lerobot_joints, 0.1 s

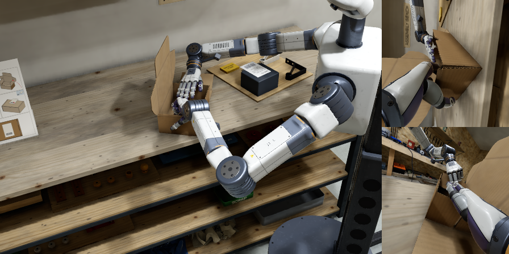R joints 62 27 -64 44 130 -85 -84, 595 -130 20, -25 44 -86, 1 89 46, 29, tips 52 105 74, 27 143 97, 4 153 102, -18 145 97, -39 121 88. L joints 52 39 -63 102 53 -41 -40, 616 63 51, 65 -2 -76, -7 99 -10, 57, tips 15 -9 124, 24 -85 125, 6 -77 125, -10 -40 66, -21 -39 60. Torso joints 693. Base. Camera 73 1402 1121, 27 -75 -61, -95 -32 -3
{"right_j1.pos": 62.2, "right_j2.pos": 27.0, "right_j3.pos": -64.0, "right_j4.pos": 43.9, "right_j5.pos": 130.2, "right_j6.pos": -85.4, "right_j7.pos": -83.8, "right_grip.pos": 30, "right_thumb_x.pos": 51.7, "right_thumb_y.pos": 104.5, "right_thumb_z.pos": 74.5, "right_index_x.pos": 26.8, "right_index_y.pos": 143.1, "right_index_z.pos": 96.5, "right_middle_x.pos": 4.1, "right_middle_y.pos": 153.3, "right_middle_z.pos": 102.1, "right_ring_x.pos": -17.5, "right_ring_y.pos": 144.8, "right_ring_z.pos": 97.4, "right_little_x.pos": -39.4, "right_little_y.pos": 120.9, "right_little_z.pos": 87.9, "left_j1.pos": 52.4, "left_j2.pos": 38.5, "left_j3.pos": -63.1, "left_j4.pos": 101.6, "left_j5.pos": 53.4, "left_j6.pos": -40.5, "left_j7.pos": -39.7, "left_grip.pos": 60, "left_thumb_x.pos": 14.8, "left_thumb_y.pos": -8.5, "left_thumb_z.pos": 124.1, "left_index_x.pos": 23.7, "left_index_y.pos": -84.9, "left_index_z.pos": 124.8, "left_middle_x.pos": 6.4, "left_middle_y.pos": -76.8, "left_middle_z.pos": 125.2, "left_ring_x.pos": -9.8, "left_ring_y.pos": -40.3, "left_ring_z.pos": 66.3, "left_little_x.pos": -21.4, "left_little_y.pos": -38.7, "left_little_z.pos": 60.0, "t1.pos": 693.1, "forward.pos": 0.0, "left.pos": 0.0, "turn_left.pos": 0.0}

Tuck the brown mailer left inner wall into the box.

{"right_j1.pos": 62.0, "right_j2.pos": 26.2, "right_j3.pos": -64.1, "right_j4.pos": 42.2, "right_j5.pos": 130.4, "right_j6.pos": -86.1, "right_j7.pos": -84.0, "right_grip.pos": 30, "right_thumb_x.pos": 51.7, "right_thumb_y.pos": 104.6, "right_thumb_z.pos": 74.9, "right_index_x.pos": 26.8, "right_index_y.pos": 143.1, "right_index_z.pos": 96.5, "right_middle_x.pos": 4.1, "right_middle_y.pos": 153.5, "right_middle_z.pos": 101.9, "right_ring_x.pos": -17.6, "right_ring_y.pos": 144.3, "right_ring_z.pos": 97.9, "right_little_x.pos": -40.2, "right_little_y.pos": 123.6, "right_little_z.pos": 84.3, "left_j1.pos": 52.6, "left_j2.pos": 37.3, "left_j3.pos": -63.1, "left_j4.pos": 102.5, "left_j5.pos": 47.8, "left_j6.pos": -45.5, "left_j7.pos": -34.9, "left_grip.pos": 57, "left_thumb_x.pos": 14.7, "left_thumb_y.pos": -9.4, "left_thumb_z.pos": 124.1, "left_index_x.pos": 24.1, "left_index_y.pos": -84.4, "left_index_z.pos": 124.9, "left_middle_x.pos": 6.4, "left_middle_y.pos": -73.4, "left_middle_z.pos": 125.2, "left_ring_x.pos": -10.0, "left_ring_y.pos": -40.5, "left_ring_z.pos": 66.5, "left_little_x.pos": -21.2, "left_little_y.pos": -38.7, "left_little_z.pos": 59.9, "t1.pos": 692.7, "forward.pos": 0.0, "left.pos": 0.0, "turn_left.pos": 0.0}
